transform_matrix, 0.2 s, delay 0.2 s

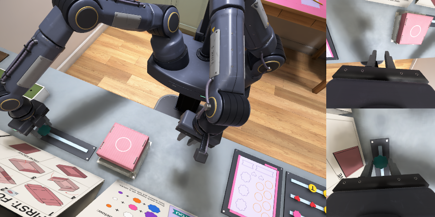R 560 -468 55, 0 0 -100, -100 2 0, 45. L 450 37 203, 0 -21 -98, -3 -98 21, 24. Base. Camera 694 9 745, -50 -12 -86, -36 93 9
right matrix: -0.023 -1.000 0.002 0.560 -1.000 0.023 0.003 -0.468 -0.003 -0.002 -1.000 0.055; gripper: 0.045
left matrix: 1.000 -0.026 -0.004 0.450 -0.026 -0.977 -0.213 0.037 0.002 0.213 -0.977 0.203; gripper: 0.024
base: 0.000 0.000 0.000

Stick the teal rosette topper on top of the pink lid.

right matrix: -0.024 -1.000 -0.002 0.556 -1.000 0.024 0.005 -0.446 -0.004 0.002 -1.000 0.137; gripper: 0.039
left matrix: 1.000 -0.026 -0.004 0.450 -0.026 -0.977 -0.214 0.038 0.002 0.214 -0.977 0.204
